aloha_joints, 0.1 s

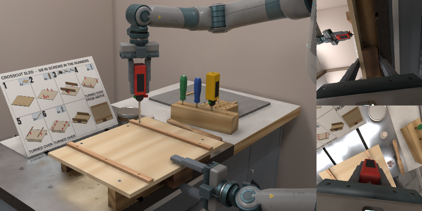R joints 67 44 -68 93 -105 96 111, 636 -292 207, -1 1 -100, -90 -43 0, 42. L joints -23 -7 -12 98 -70 24 146, 464 -28 43, 85 -53 0, 0 0 -100, 70. Torso joints 909. Base. Camera 310 1064 624, 18 -93 -32, -98 -19 1
[-0.409, -0.128, -0.216, 1.715, -1.223, 0.420, 2.545, 0.54, 1.175, 0.760, -1.192, 1.632, -1.840, 1.680, 1.933, 0.33, 0.909, 0.000, 0.000, 0.000]

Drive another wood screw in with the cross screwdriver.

[-0.411, -0.127, -0.217, 1.718, -1.224, 0.420, 2.546, 0.54, 1.179, 0.764, -1.189, 1.643, -1.836, 1.685, 1.944, 0.25, 0.909, 0.000, 0.000, 0.000]
